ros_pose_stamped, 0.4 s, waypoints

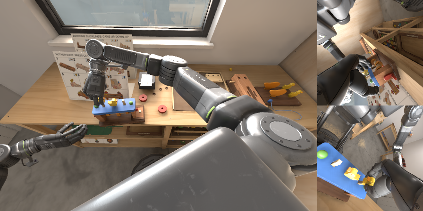R 466 78 179, 13 32 -94, -92 40 1, 12, tips 15 31 124, 24 57 126, 7 59 126, -10 42 56, -22 42 51. L 415 222 113, 70 -65 -31, 70 71 10, 59, tips 15 -10 124, 22 -84 125, 4 -84 125, -12 -85 122, -27 -86 109. Base. Head -27 55. Camera 65 -30 603, 49 -26 -83, -46 -89 1
right_pose: {position: {x: 0.4657, y: 0.0778, z: 0.1791}, orientation: {x: -0.541, y: 0.823, z: 0.099, w: 0.141}}
right_gripper: {position: 0.0123}
right_thumb: {thumb_x: 0.0149, thumb_y: 0.0307, thumb_z: 0.1241}
right_index: {index_x: 0.0235, index_y: 0.0574, index_z: 0.1258}
right_middle: {middle_x: 0.0066, middle_y: 0.0586, middle_z: 0.1255}
right_ring: {ring_x: -0.0100, ring_y: 0.0422, ring_z: 0.0561}
right_little: {little_x: -0.0217, little_y: 0.0416, little_z: 0.0509}
left_pose: {position: {x: 0.4155, y: 0.2224, z: 0.1131}, orientation: {x: 0.334, y: 0.736, z: -0.187, w: 0.558}}
left_gripper: {position: 0.0593}
left_thumb: {thumb_x: 0.0146, thumb_y: -0.0097, thumb_z: 0.1241}
left_index: {index_x: 0.0215, index_y: -0.0841, index_z: 0.1250}
left_middle: {middle_x: 0.0043, middle_y: -0.0839, middle_z: 0.1249}
left_ring: {ring_x: -0.0124, ring_y: -0.0849, ring_z: 0.1215}
left_little: {little_x: -0.0272, little_y: -0.0864, little_z: 0.1091}
base: {forward: 0.0000, left: 0.0000, turn_left: 0.000}
head: {pan: -0.475, tilt: 0.968}

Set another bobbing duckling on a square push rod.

right_pose: {position: {x: 0.4652, y: 0.0789, z: 0.1717}, orientation: {x: -0.541, y: 0.823, z: 0.099, w: 0.141}}
right_gripper: {position: 0.0146}
right_thumb: {thumb_x: 0.0148, thumb_y: 0.0294, thumb_z: 0.1242}
right_index: {index_x: 0.0238, index_y: 0.0593, index_z: 0.1259}
right_middle: {middle_x: 0.0065, middle_y: 0.0596, middle_z: 0.1255}
right_ring: {ring_x: -0.0099, ring_y: 0.0413, ring_z: 0.0561}
right_little: {little_x: -0.0213, little_y: 0.0417, little_z: 0.0508}
left_pose: {position: {x: 0.4154, y: 0.2227, z: 0.1132}, orientation: {x: 0.334, y: 0.736, z: -0.186, w: 0.559}}
left_gripper: {position: 0.0594}
left_thumb: {thumb_x: 0.0149, thumb_y: -0.0103, thumb_z: 0.1247}
left_index: {index_x: 0.0214, index_y: -0.0836, index_z: 0.1254}
left_middle: {middle_x: 0.0043, middle_y: -0.0838, middle_z: 0.1250}
left_ring: {ring_x: -0.0124, ring_y: -0.0848, ring_z: 0.1215}
left_little: {little_x: -0.0271, little_y: -0.0864, little_z: 0.1091}
head: {pan: -0.476, tilt: 0.967}
